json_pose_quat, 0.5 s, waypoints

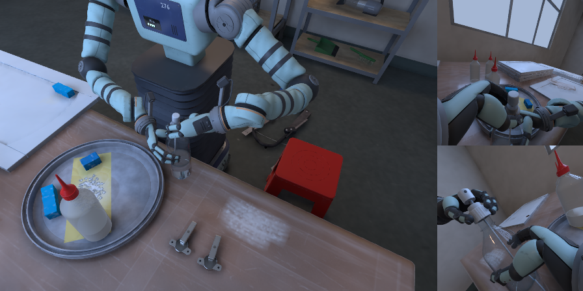R 425 271 119, -30 93 -22, 95 30 0, 57, tips 13 3 105, 18 72 105, 4 74 105. L 426 265 211, -19 -80 -56, -97 26 -3, 21, tips 13 -22 104, 18 -54 105, 3 -57 105. Camera 791 563 679, -59 -27 -76, -47 88 5
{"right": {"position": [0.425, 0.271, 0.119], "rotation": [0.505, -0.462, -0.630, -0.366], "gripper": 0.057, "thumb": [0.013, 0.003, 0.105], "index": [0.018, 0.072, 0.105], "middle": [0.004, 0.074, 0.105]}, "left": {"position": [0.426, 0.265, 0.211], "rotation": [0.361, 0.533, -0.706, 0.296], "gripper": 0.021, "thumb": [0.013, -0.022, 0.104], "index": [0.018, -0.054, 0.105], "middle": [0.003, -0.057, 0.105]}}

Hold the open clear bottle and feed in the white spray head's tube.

{"right": {"rotation": [0.504, -0.462, -0.631, -0.367], "gripper": 0.042, "thumb": [0.013, 0.024, 0.104], "index": [0.017, 0.056, 0.104], "middle": [0.004, 0.067, 0.105]}, "left": {"position": [0.426, 0.265, 0.209], "gripper": 0.006, "thumb": [0.012, -0.038, 0.100], "index": [0.017, -0.046, 0.103], "middle": [0.004, -0.049, 0.103]}}
